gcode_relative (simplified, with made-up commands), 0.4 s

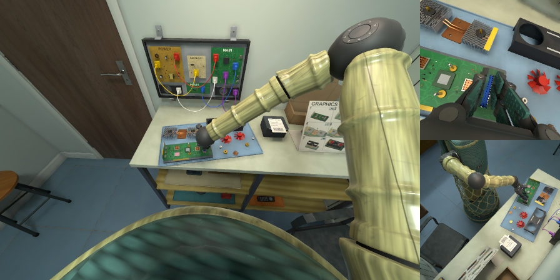R 638 204 67, 54 24 -81, 41 -91 0, 14. Camera 126 21 680, 65 18 -74, 27 -96 0

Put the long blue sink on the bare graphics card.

G91 G1 X-0.2 Y-0.2 Z-2.0 A0.0 B0.0 C0.0 S11.1
